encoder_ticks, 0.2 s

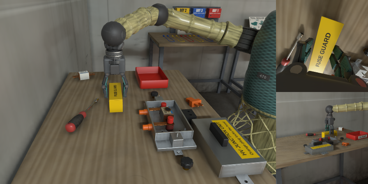R joints 107 34 73 80 -75 -85 -27, 876 -171 51, 1 0 -100, -95 32 0, 64. Torso joints 494. Base. Camera 1116 522 409, -40 -80 -44, -90 44 2
3264,2430,2880,2963,1195,1083,1738,64,494,0,0,2048

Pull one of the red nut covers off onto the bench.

3284,2424,2879,2959,1213,1065,1739,64,494,0,0,2048
